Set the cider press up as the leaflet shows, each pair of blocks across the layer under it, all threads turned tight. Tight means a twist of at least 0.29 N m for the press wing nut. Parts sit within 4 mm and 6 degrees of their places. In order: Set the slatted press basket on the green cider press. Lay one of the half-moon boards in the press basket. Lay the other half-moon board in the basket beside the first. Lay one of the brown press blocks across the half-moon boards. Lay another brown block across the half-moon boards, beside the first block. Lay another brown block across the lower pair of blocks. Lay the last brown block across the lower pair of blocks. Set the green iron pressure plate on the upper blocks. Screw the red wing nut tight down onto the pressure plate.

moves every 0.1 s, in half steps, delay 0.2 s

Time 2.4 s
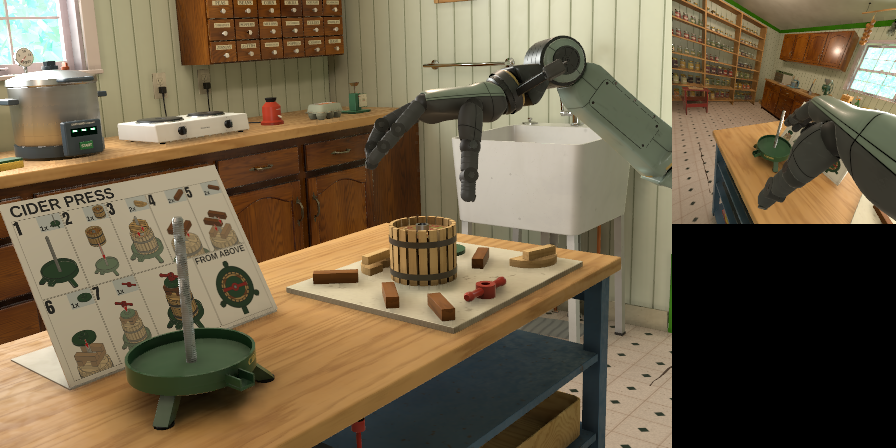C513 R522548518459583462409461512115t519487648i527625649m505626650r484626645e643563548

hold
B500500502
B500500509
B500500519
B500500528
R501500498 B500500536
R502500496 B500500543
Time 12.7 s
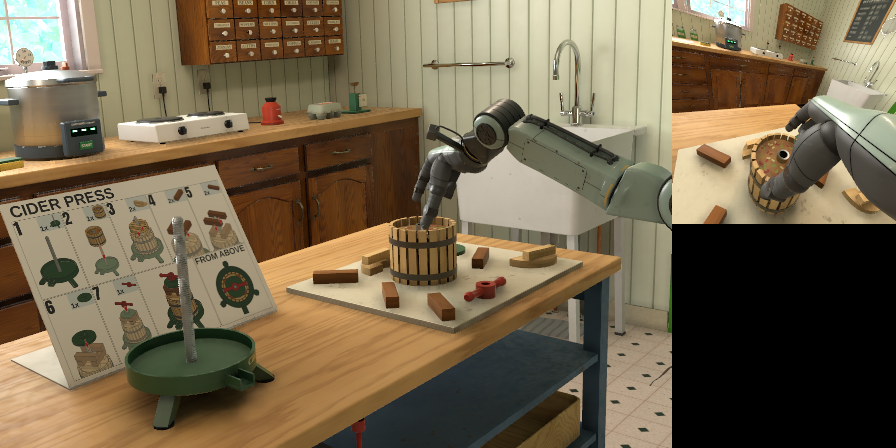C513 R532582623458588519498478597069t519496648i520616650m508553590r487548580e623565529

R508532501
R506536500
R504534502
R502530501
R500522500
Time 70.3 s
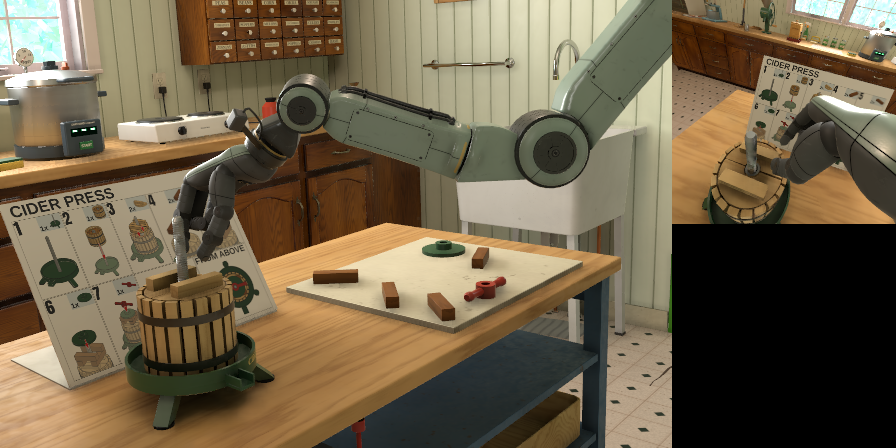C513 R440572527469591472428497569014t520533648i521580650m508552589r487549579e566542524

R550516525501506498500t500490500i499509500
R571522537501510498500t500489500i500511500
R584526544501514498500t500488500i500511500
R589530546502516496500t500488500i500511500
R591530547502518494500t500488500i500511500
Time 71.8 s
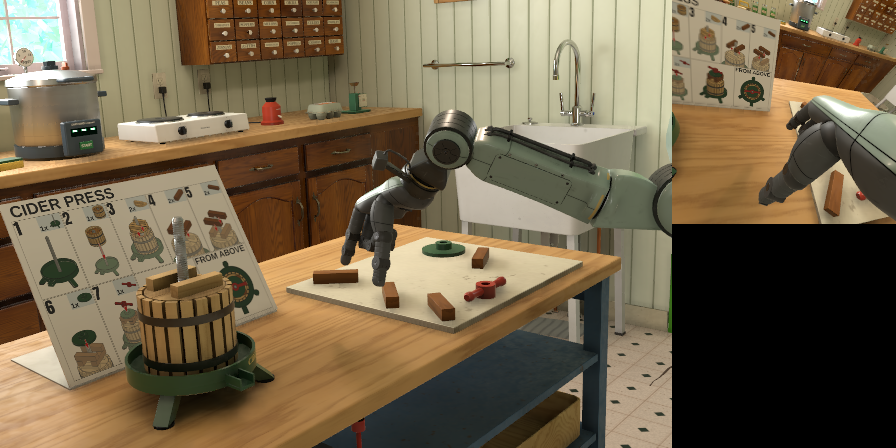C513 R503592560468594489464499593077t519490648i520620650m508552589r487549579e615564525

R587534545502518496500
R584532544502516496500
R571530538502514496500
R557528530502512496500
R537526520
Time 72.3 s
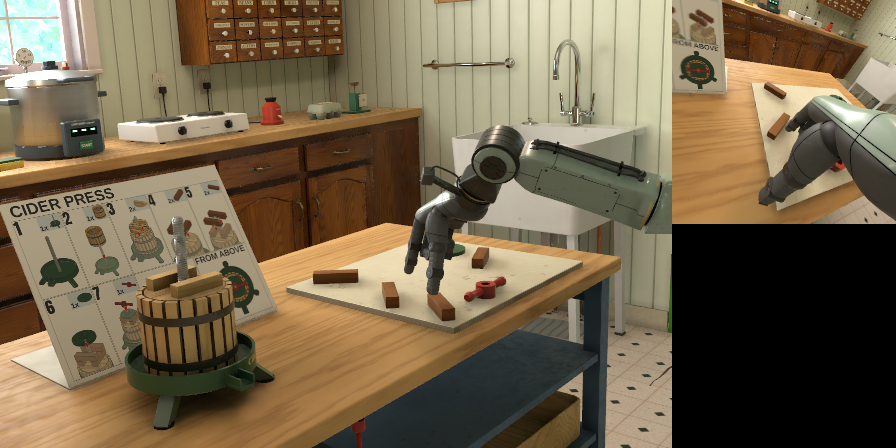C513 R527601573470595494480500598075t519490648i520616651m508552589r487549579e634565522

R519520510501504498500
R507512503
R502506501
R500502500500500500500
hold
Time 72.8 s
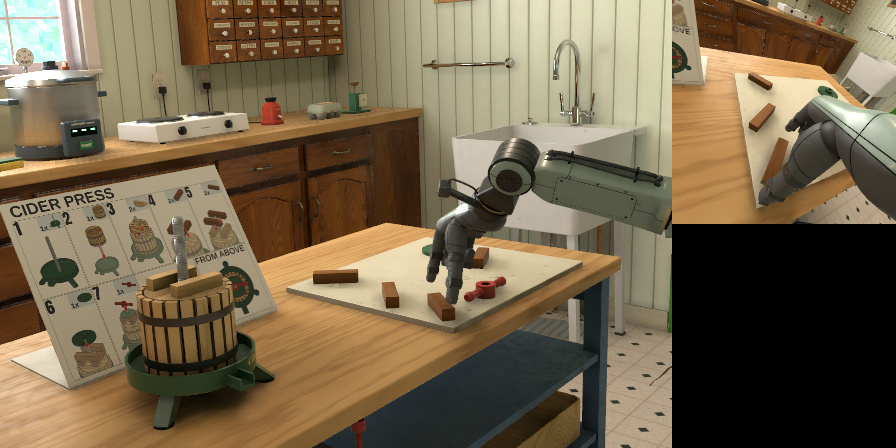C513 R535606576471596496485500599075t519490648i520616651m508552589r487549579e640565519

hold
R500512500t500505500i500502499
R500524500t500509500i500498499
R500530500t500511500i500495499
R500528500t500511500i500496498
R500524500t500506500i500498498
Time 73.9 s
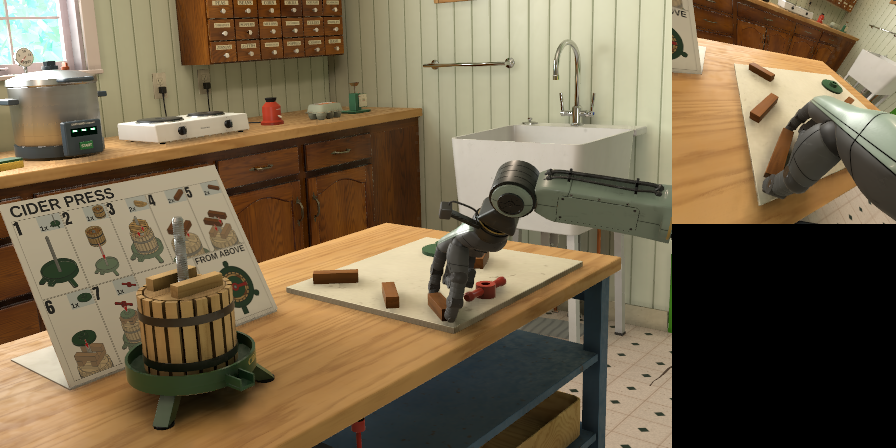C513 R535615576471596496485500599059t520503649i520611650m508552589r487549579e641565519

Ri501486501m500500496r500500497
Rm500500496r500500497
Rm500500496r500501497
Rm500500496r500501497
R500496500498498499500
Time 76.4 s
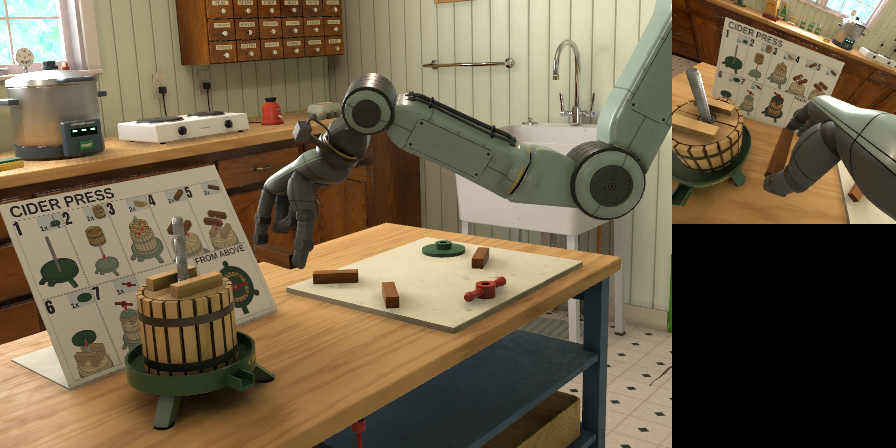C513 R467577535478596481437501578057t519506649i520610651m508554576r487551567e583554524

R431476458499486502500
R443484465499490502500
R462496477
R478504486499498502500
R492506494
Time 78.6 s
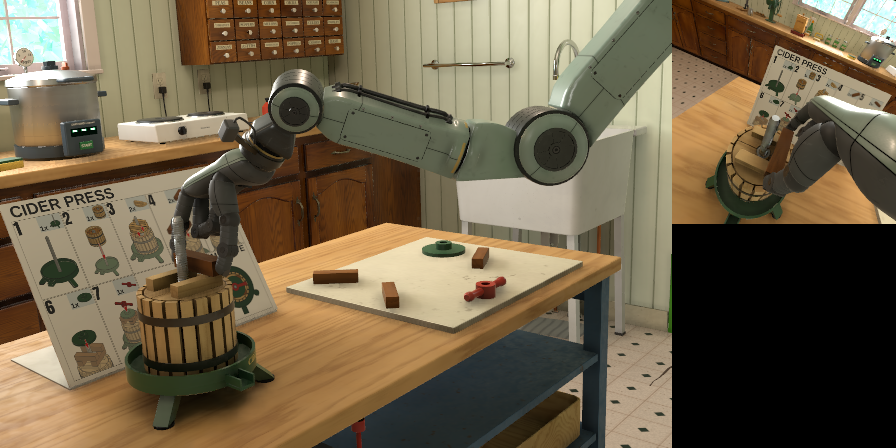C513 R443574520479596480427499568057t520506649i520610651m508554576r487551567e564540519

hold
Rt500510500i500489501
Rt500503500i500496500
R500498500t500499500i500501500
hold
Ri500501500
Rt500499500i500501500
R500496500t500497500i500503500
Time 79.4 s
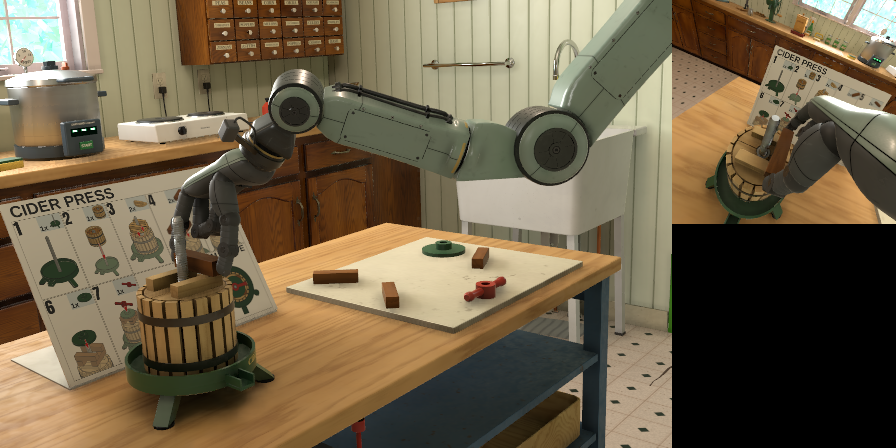C513 R443574520479596480427499568060t520504649i520612651m508554576r487551567e564541519

R500486500t500491500i500506500m500499504r500499504
R500476500t499491500i500507500m500498508r500499506
R501472498m500498509r500499506
R501472498i500501500m500499508r500499507
R502484501i500499500m500500506r500499506
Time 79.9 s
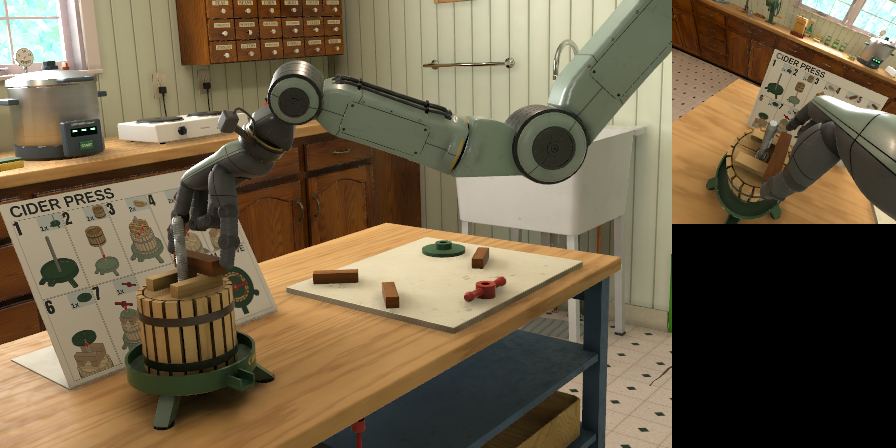C513 R443570520479596480427498568072t520495649i519619650m508553581r487550572e563540519

R500494500r500498505
Rm500501502r500499503
R500500500
Rm500500501
hold
hold
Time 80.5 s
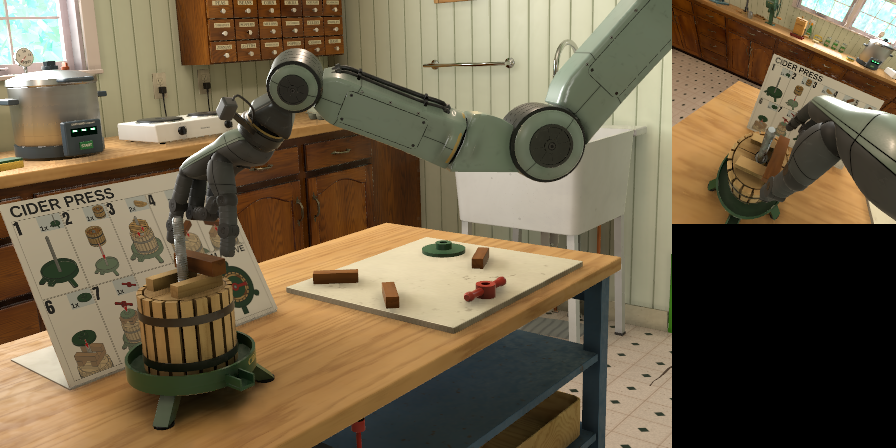C513 R443567519479596480427499568072t519494649i520618650m508553589r487548580e562539519

R519500521503498499500t500504500i500498500
R539502542503498497500t500507500i500494500
R553506559504496495500t500510500i500491500
R561508567505494493500t500510500i500490500
R567514574505494493500t500511500i500490500
R567518574508494492500t500511500i500490500
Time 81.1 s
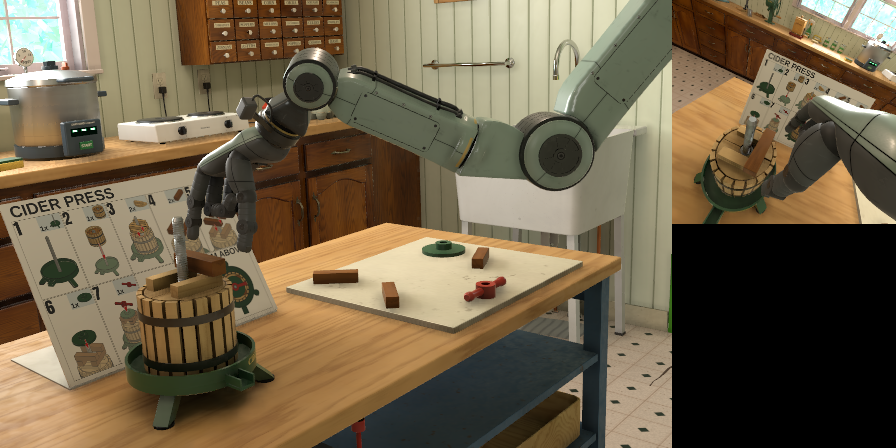C513 R450568527481597482426498567062t520501649i520612650m508552590r487548580e567544522

R567520572508494492500t500511500i500491500
R567520572508492492500t500510500i500490500
R568522574509492493500t500509500i500490500
R568522574509492493500t500502500i500497500
R569522573510492491500t500498500i500498500
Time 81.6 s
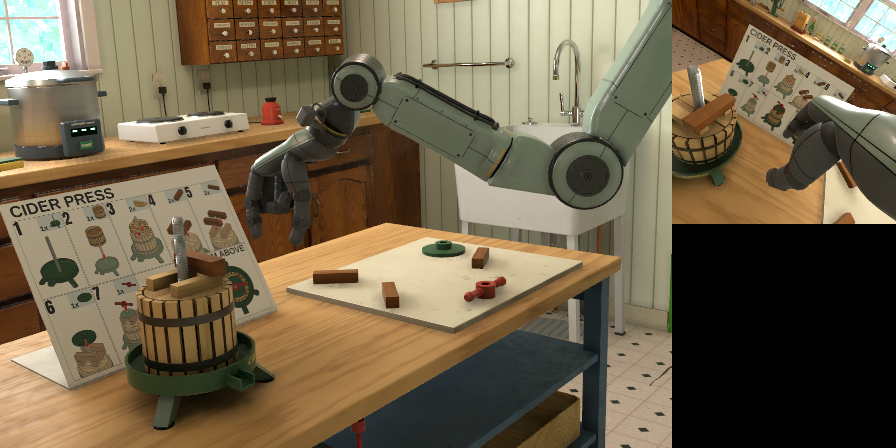C513 R470573548488598487421499562038t520517649i520596650m508552590r487548580e581552529

R567522572510492491500t500500499i500498500
R567524572510492491500i500497499
R567524574509494493500t500508499i500491498m500500498r500500498
R567522572509494493500t500500501i500499500m499500500r500500501
R569522573510492491500t500500501i500499500r500500501
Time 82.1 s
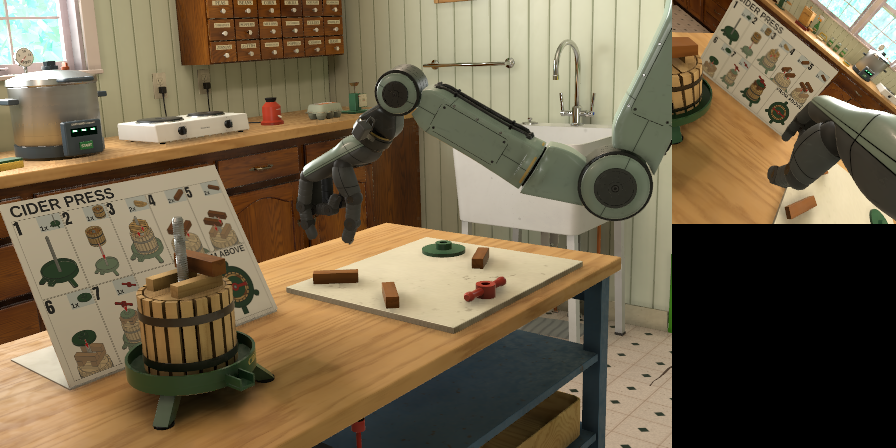C513 R489579568496600496417499555032t520521648i520590650m508552590r487548580e594558534

R567522572510492491500t500499501i500503501m500500501r500500501
R567522572511492494500t500501500
R567522572511492494500
R569524573511492494500
R568522574511492494500
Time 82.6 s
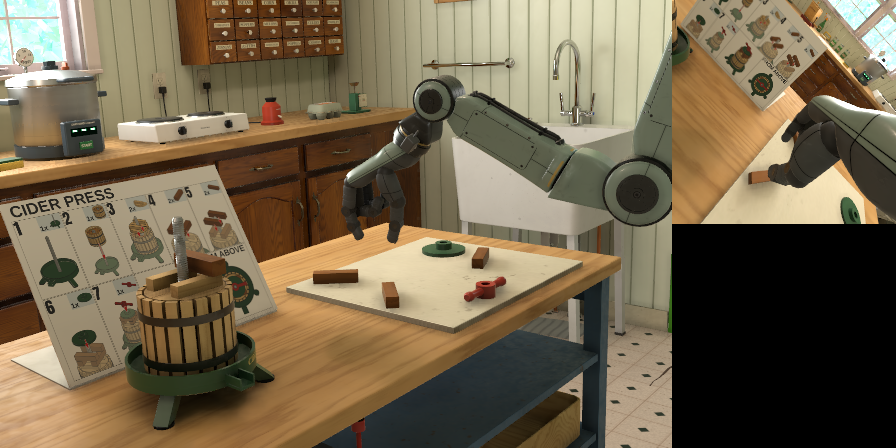C513 R509585589502600505413499549029t520522649i520588650m508552589r487548580e606561537

R569524573511492494500
R567524572511492494500
R568524570511494494500
R569522573511494494500
R569522573510494496500
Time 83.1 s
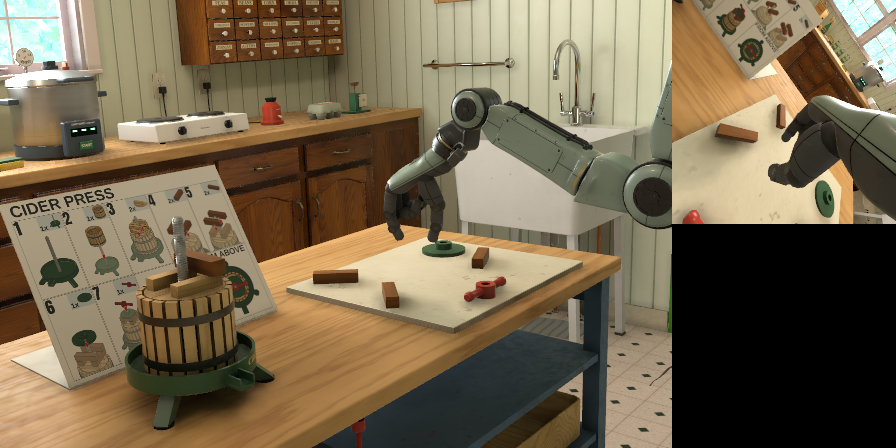C513 R529592609506599515409500541028t520523649i520589650m508552589r487548580e614563538

R569522573510494496500
R569524573510492496500
R565524568510494496500
R562526565509496495500
R553524555508496497500
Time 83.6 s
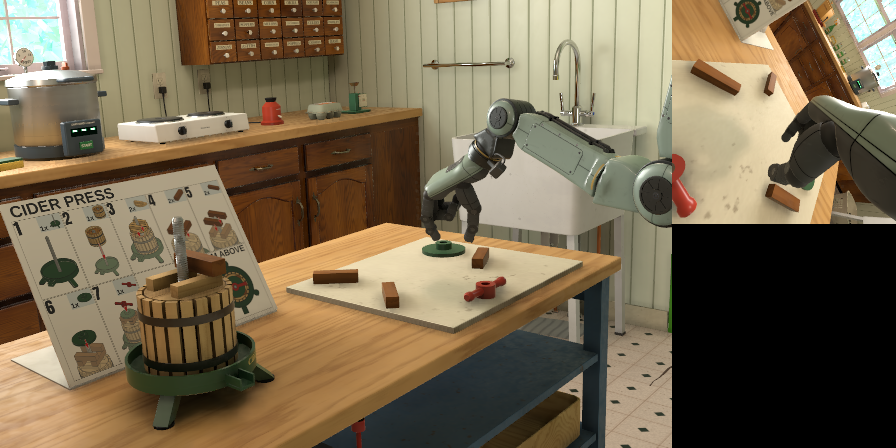C513 R548598630509596525406500535028t520523649i520589650m508552589r487548580e619563540

R542522544505496498500
R527520529
R515518515503500499500
R507512505503500499500
hold
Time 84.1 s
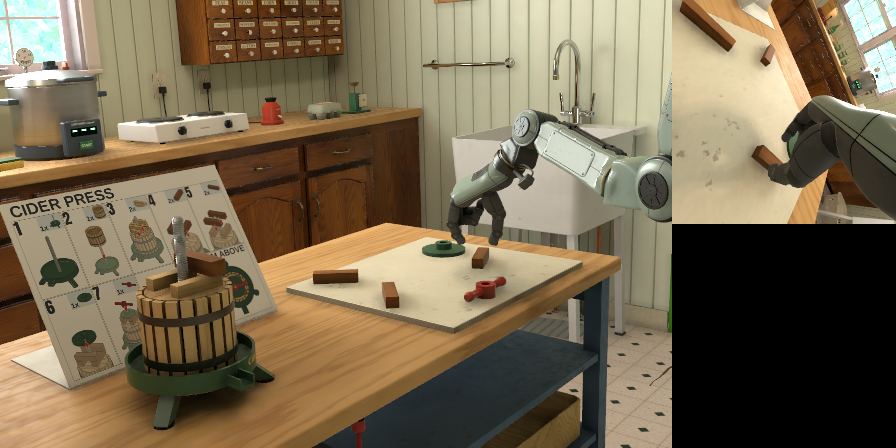C513 R561604644510595530405500531028t520523649i520589650m508552589r487548580e621562544

hold
R500500500
hold
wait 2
R500512500t500504500i500496500
R500524500500502500500t500508500i500492500
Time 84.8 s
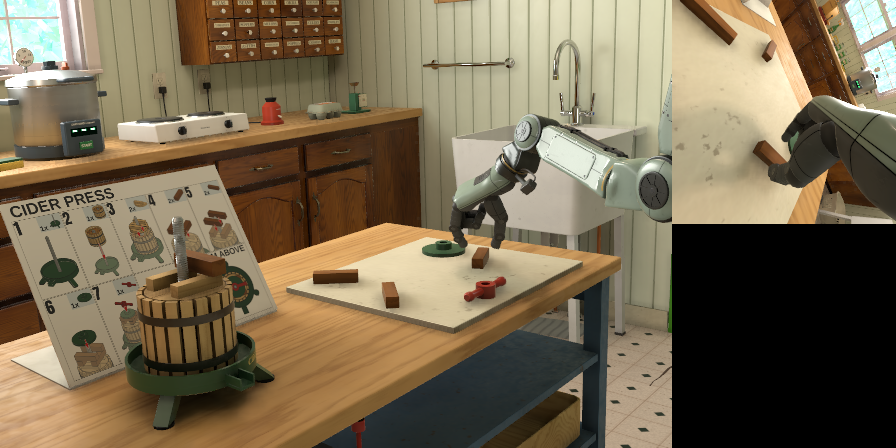C513 R562606645510594531405500531028t520523649i520589650m508552589r487548580e621563544

R500530500t500511500i501489500
R500528500t500511500i501489500
R500524500t500511500i501494500
R500518500t500504500i501494500
R500510500t500500499i500496499
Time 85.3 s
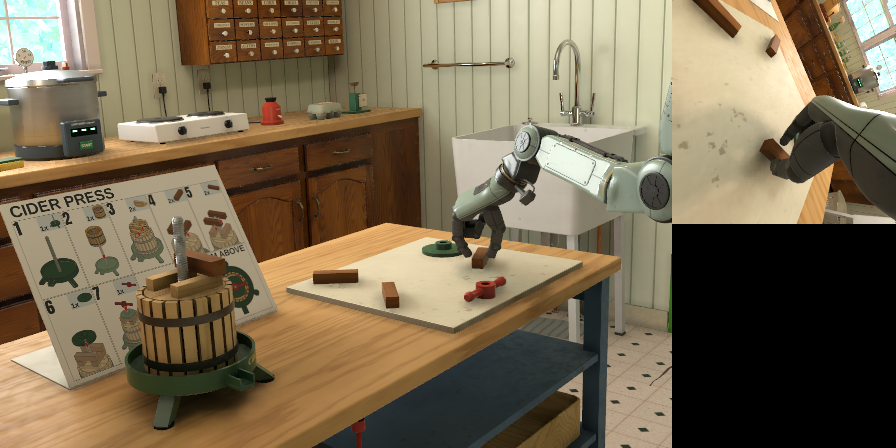C513 R562612645511594531405500532013t520533649i521578650m508552589r487548580e621563543

Rt501503498i501492498m500500498r500500498
Rt501509497i501489496m500500496r500500496
Rt501512497i501489497
Rm500500496r500500496
Rm500500496r500500497
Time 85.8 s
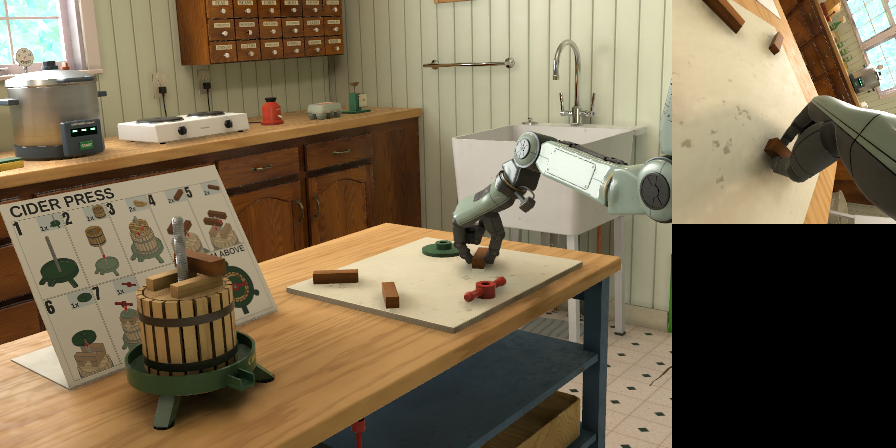C513 R562614645511594531405500532009t519535648i521574650m508552587r487548578e621563543

Rm500500496r500500497
Ri502489497m500500496r500501497
hold
Rm500500496r500501497
R499498497
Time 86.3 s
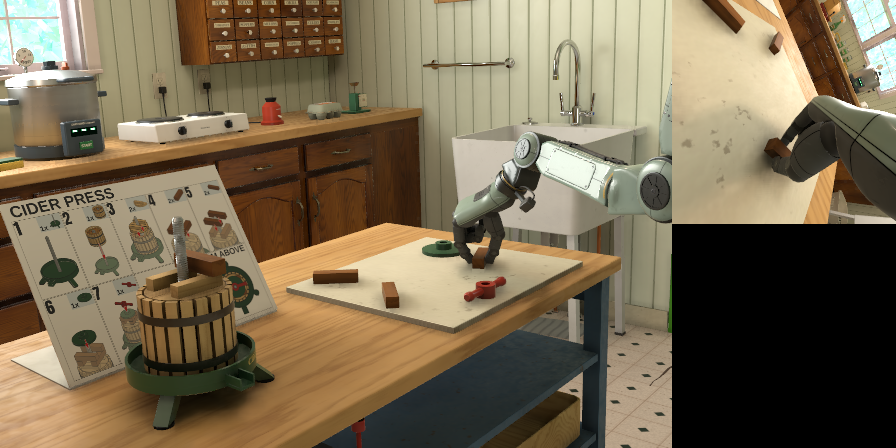C513 R562614645511594531405500532009t519536648i521574650m508553581r487549573e621563543

R496482494t502511497m500501497r500501497
R491462490
R478450475500496500500
R462448456500492500500m500501499r500501499
R449450440500488500500
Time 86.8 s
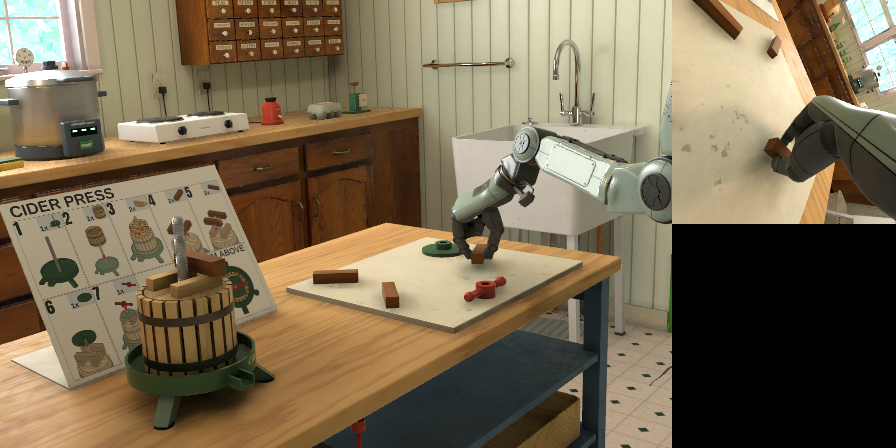C513 R561610644511594531405500532009t520536648i521574650m508553577r487550569e621563543

R440452431500486500500
R435458427497486501500
R434462425497486501500
R432464424500484500500
R433466422500484500500
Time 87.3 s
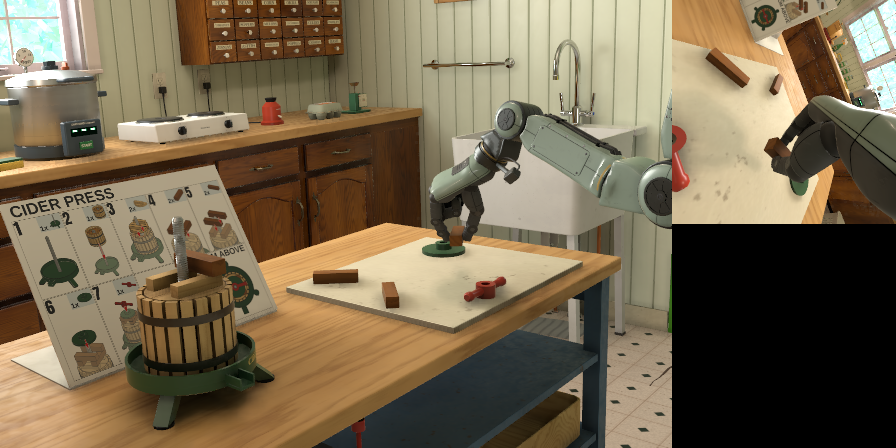C513 R547597627507594532402500522009t520536648i521574650m508554576r487551568e620563538

R433466422497484501500
R432464424497484501500
R432464426499482502500
R434466425500482500500
R434466425500482500500
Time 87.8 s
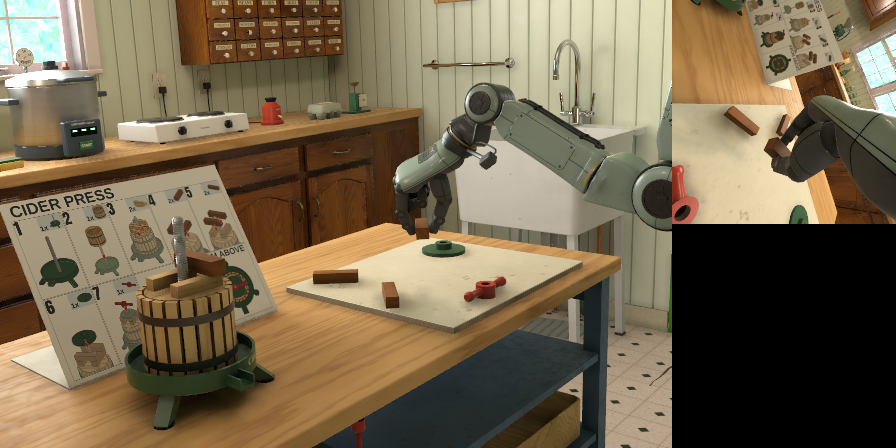C513 R528587606502594533400500507009t520536648i521574650m508554576r487551568e616563536

R432466424497482501500
R432466424497482501500
R434464425497482501500
R434466425497482501500
R432466424499482502500
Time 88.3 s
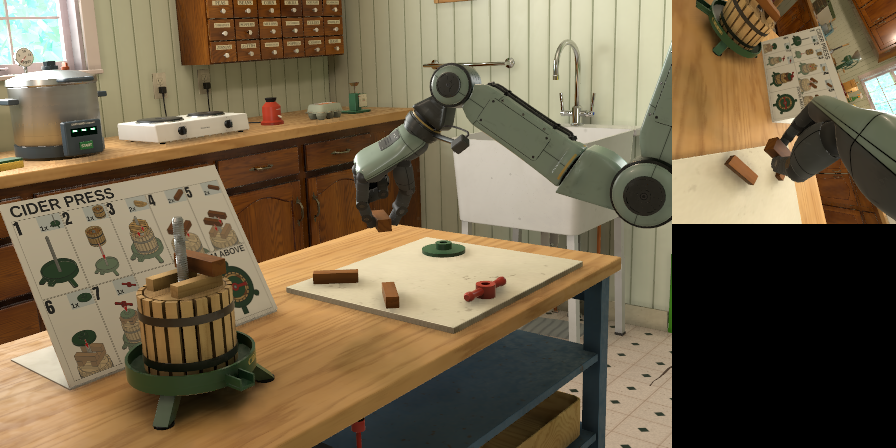C513 R508577585497594533401500490009t520536648i521574650m508554576r487551568e606561536

R433464422500482500500
R435464423500482500500
R434464425499482502500
R434466425497482501500
R434464425497482501500
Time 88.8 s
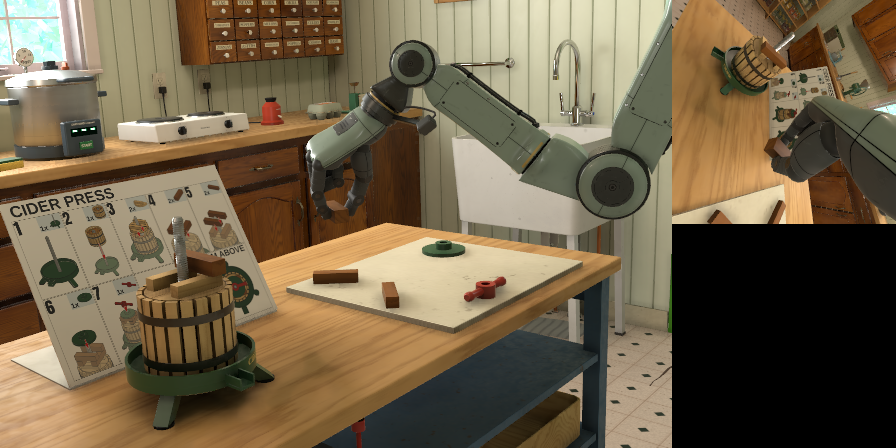C513 R489568564492594532404501473009t520536648i521574650m508554576r487551568e592557535

R432464424499482502500
R434466425499482502500
R434464425499482502500
R434464425499482502500
R434464425500482500500
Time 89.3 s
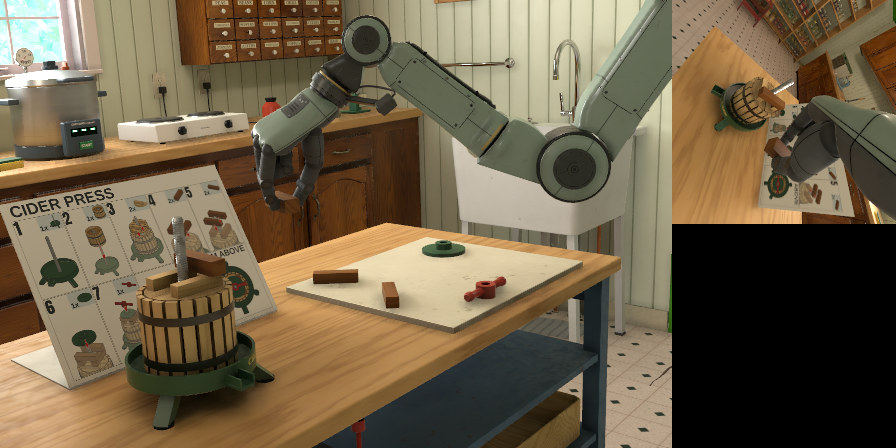C513 R470558543486594530410500457009t520536648i521574650m508554576r487551568e575549532

R432464424500484500500
R432464424499484502500
R432470424499484502500
R432476424499484502500
R434498425499484502500
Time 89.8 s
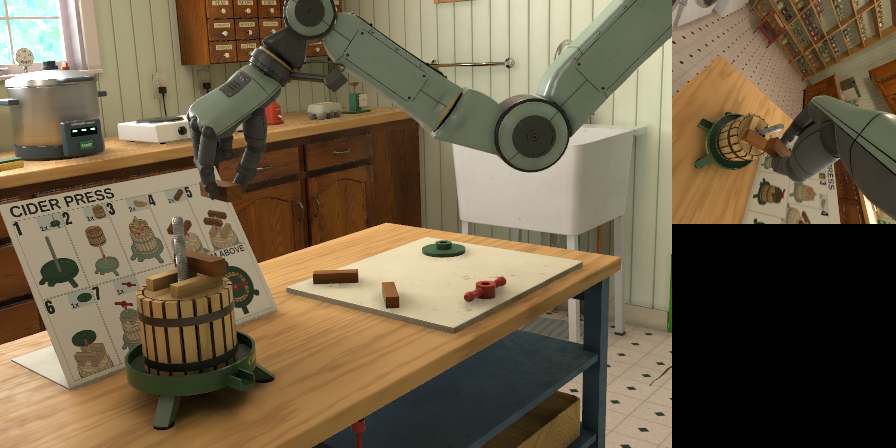C513 R451548521482594528418501443009t520536648i521574650m508554576r487551568e558535525

R440526431498484504500
R460562455497486503500
R482584481499488502500
R498586499499490502500
R507574509499492502500
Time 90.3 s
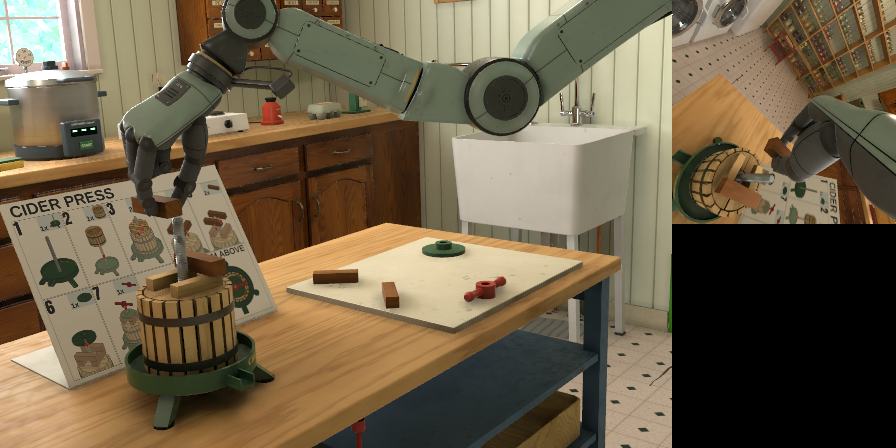C513 R434552503478595524427501432009t520536648i521574650m508554576r487551568e547523518

R508554512499494502500
R506534507499496502500
R503516503
R501506503
hold
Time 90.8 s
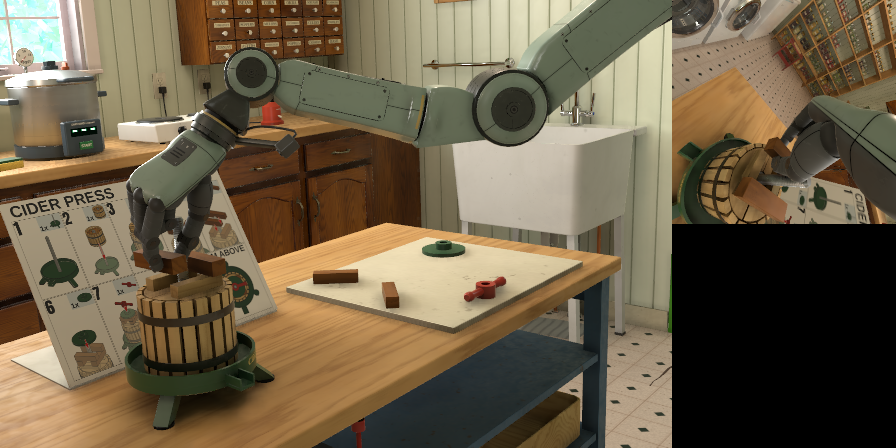C513 R435569503476595522432500427009t520536648i521574650m508554576r487551568e550527520

R502500501
hold
hold
R503504503
R506508507
R507512505
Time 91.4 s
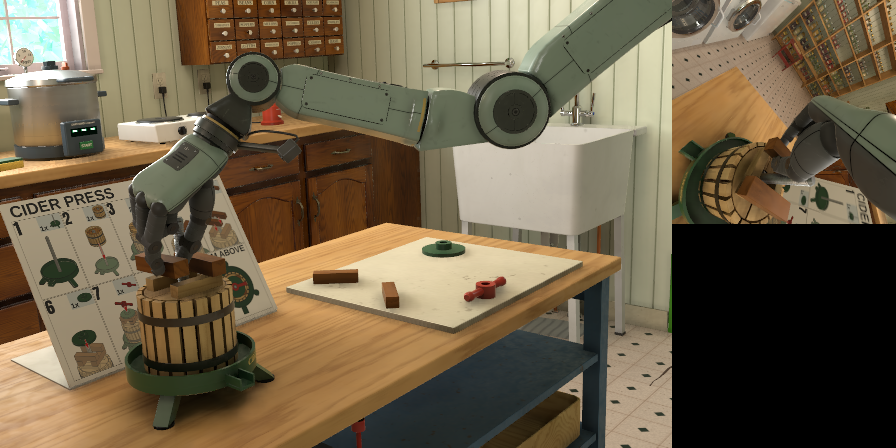C513 R435570504476594522432500427009t520536648i521574650m508554576r487551568e551528520

R504512502502500501500t503511498
R502510501
R500508500
hold
hold
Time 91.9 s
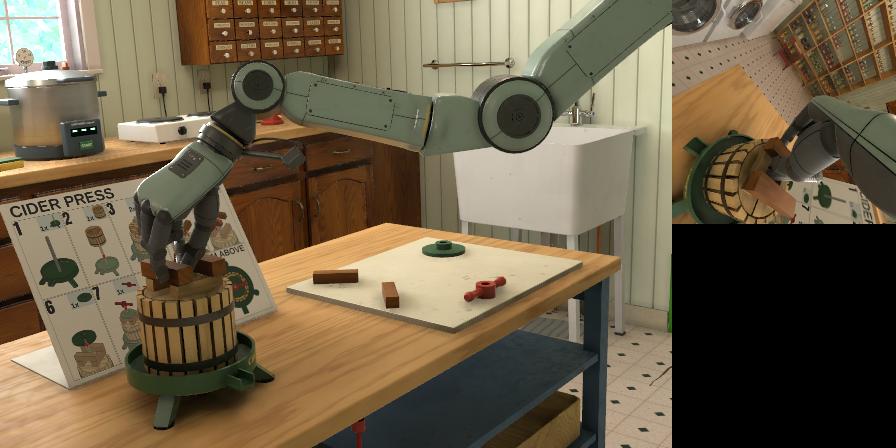C513 R436573505476594523432500427009t521536649i521574650m508554576r487551568e552529520

Rt501508498i501492498
Rt500503499i500497499
R500498500t500499500i500501500
hold
Rt500499500
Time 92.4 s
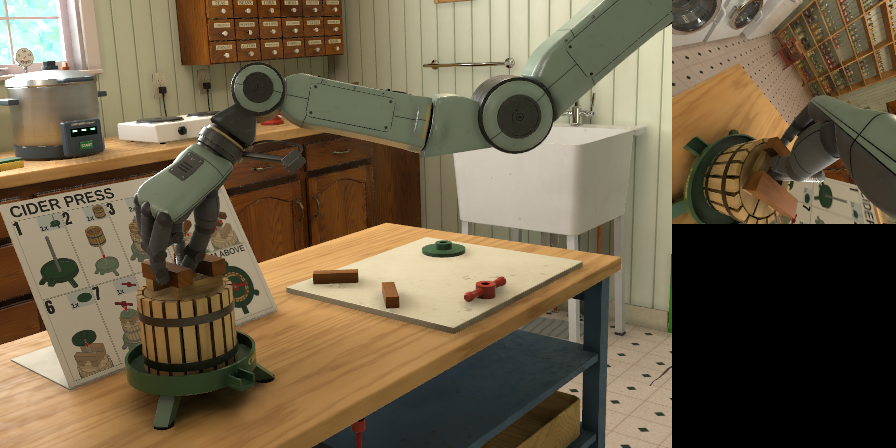C513 R436574505476594523432500427010t521536649i521574650m508554576r487551568e552529520

R500498500t500499500i500501500
R501490498t500497500i499503500
R503480497t500494500i499508500m500498503r500499503
R507472494t499495500i499506500m500499504r500498507
R514470488t499498500m500499509r500497508
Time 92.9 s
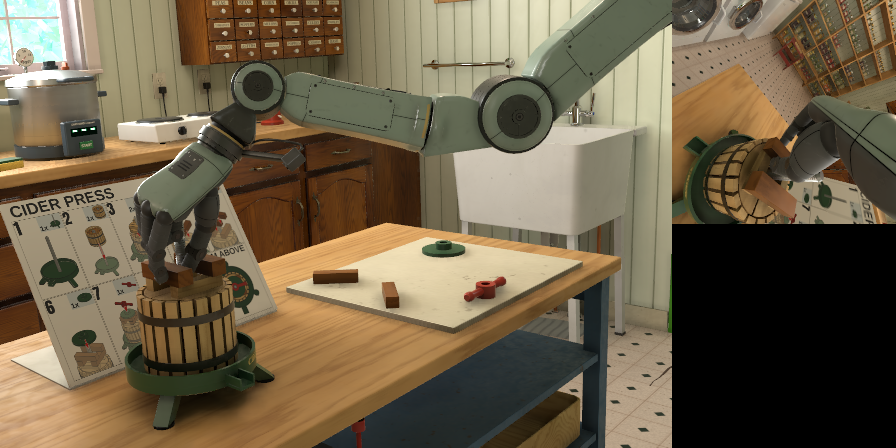C513 R436573505476594523432500427013t521533649i521577651m508554576r487551568e552529520

R517480485m500499509r500498508
R514492487t499501500m500498505
R508498492m499499504r500500503
R503500497m499500503
Rr500500501
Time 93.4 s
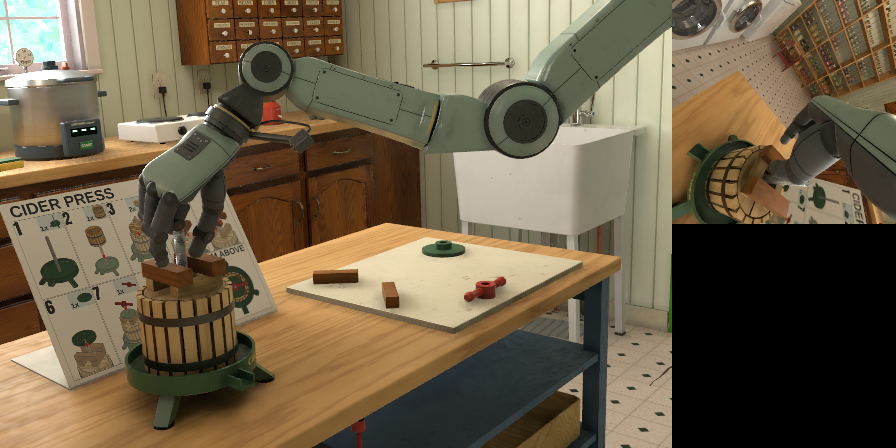C513 R439567502475594523432500427019t520529649i520583651m508552586r487548578e554531519

Rm500501502
hold
hold
R503472503500496500500t500498500i500502500
R507448509500492500500t500494500i499505500
R524448532501490503500t500491500i499508500
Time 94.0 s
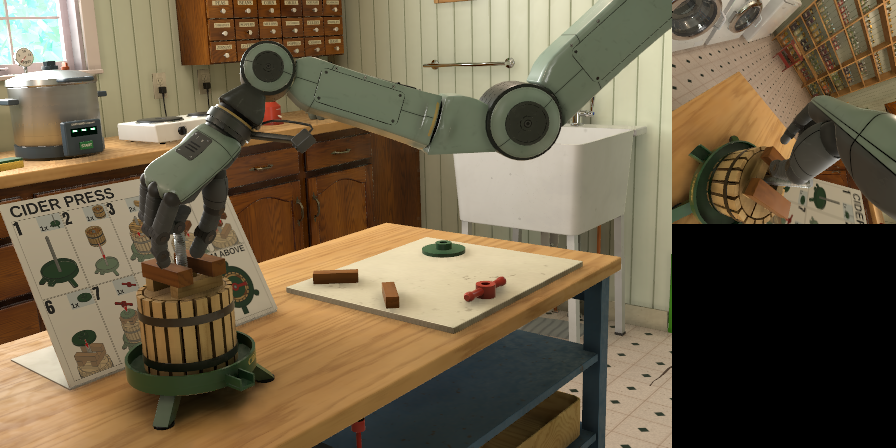C513 R440566501476594523432501426019t520530649i520583651m508552589r487548579e554531518

R544466555502488501500t500489500i499510500
R555492571502486501500t500489500i500511500
R558514579502486501500t500489499i500511499
R560532579502484501500t500489499i500511499
R558540579502482501500t500488500i500511500
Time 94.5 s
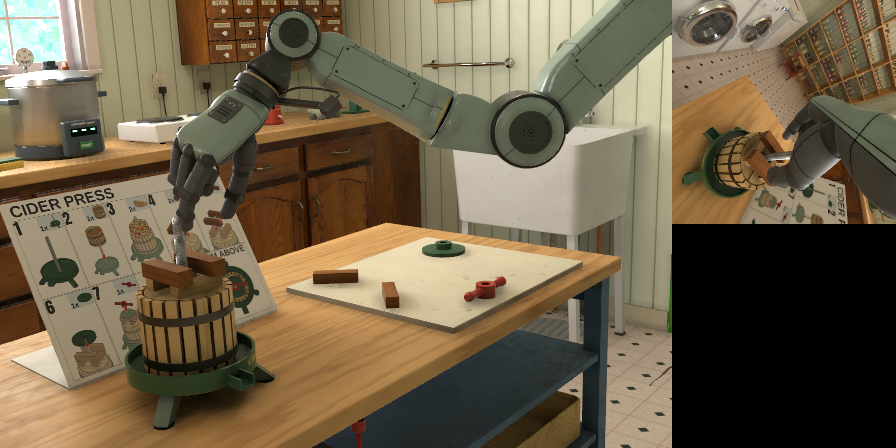C513 R450557514471593521441500419039t519516649i519596651m508552590r487548579e558535525

R559544577502482501500t500488500i500511500
R559544577502482501500t500488500i500511500
R559544577501482503500t500489500i500510500
R559542577501482503500t500490500
R557544576502482501500i500505499
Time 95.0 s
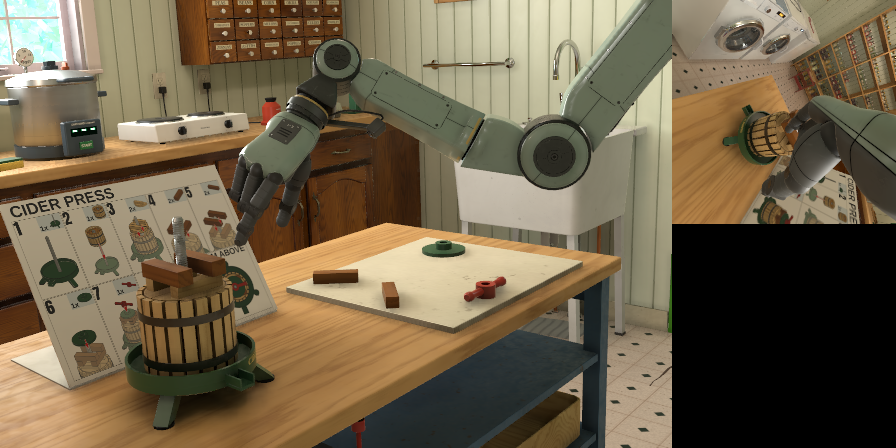C513 R466568535465592517456500410066t519498648i519614650m508552590r487548579e571545535

R557544576502482501500
R558542574501482503500
R558542574501482503500
R558542574502482501500
R557542576502482501500
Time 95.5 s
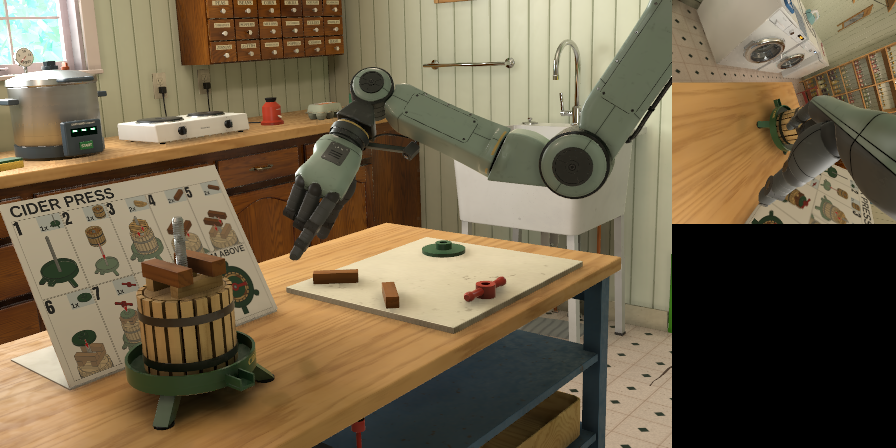C513 R482579555459591511472500404078t519490648i519621649m508552590r487548579e583551544

R555542575501482503500
R555542575499484502500
R557542576500484500500
R556542573502484501500
R553542570502486501500
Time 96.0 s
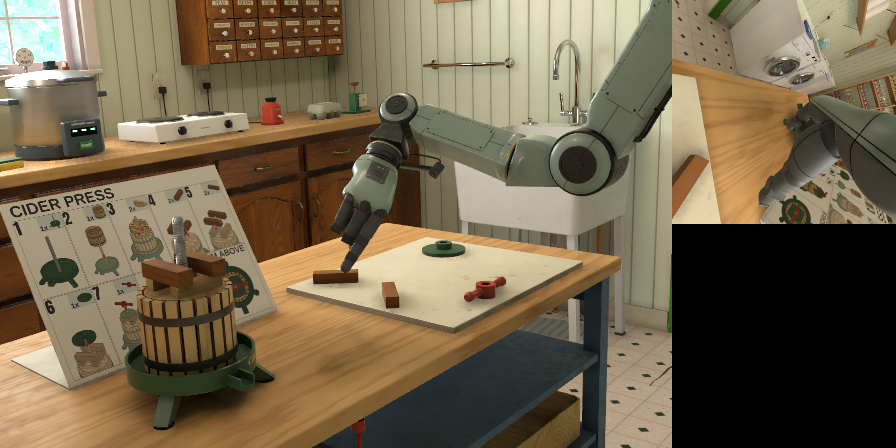C513 R498591576455589504489499401078t519490648i519621649m508552590r487548579e589552552

R550542567502488501500
R541538556502490501500
R532532544502492501500
R521526526
R512520514501498498500
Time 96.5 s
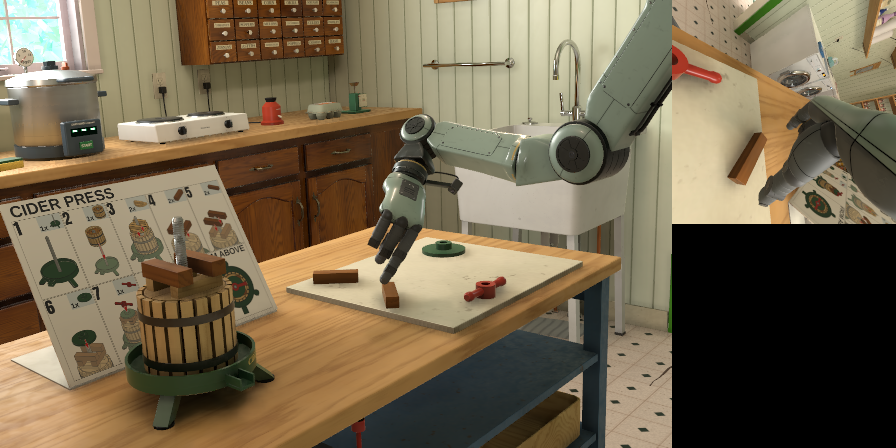C513 R512603593453588499502500400078t519490648i519621649m508552590r487548579e592550562

R504512506
hold
hold
R500500500
hold
hold
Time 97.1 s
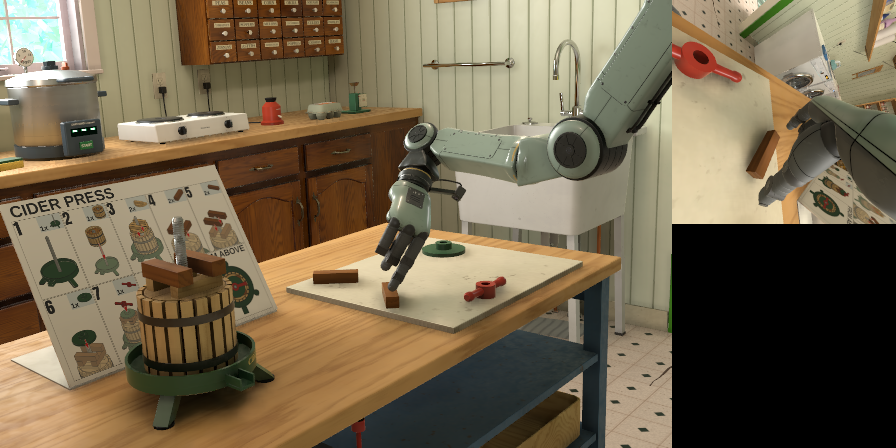C513 R514606596454589498504500400078t519490648i519621649m508552590r487548579e592548564

hold
R501512498t500504500i500494501
R501524498499500502500t500508500i500490501
R500530500t500510500i500488500
R500528500t500510500i500489500
R500524500t500510500i500497500
R501518498t500501500i500499500
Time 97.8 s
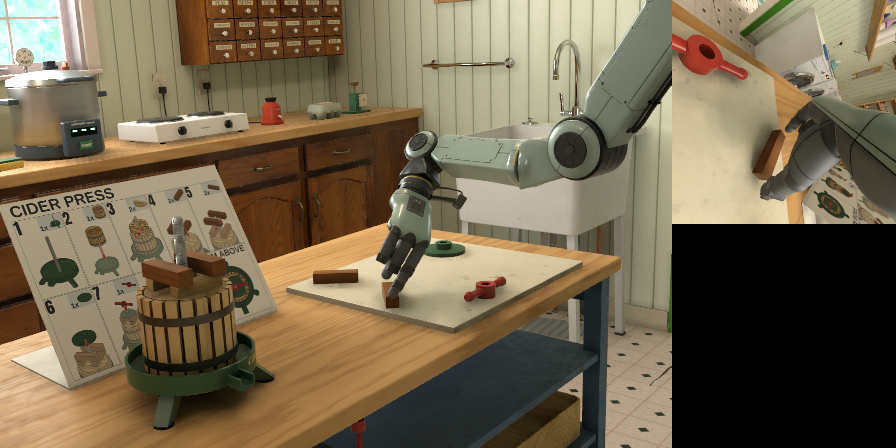C513 R514611596453588498504499400065t520498649i519611650m508552590r487548579e592548565

R501510498t501505501i501493501m500500499r500500499
Rt501509501i501485501m500500496r500500497
Rt501516500i502482500r500500496
Ri501484500m500500496
Rm500500496r500500497
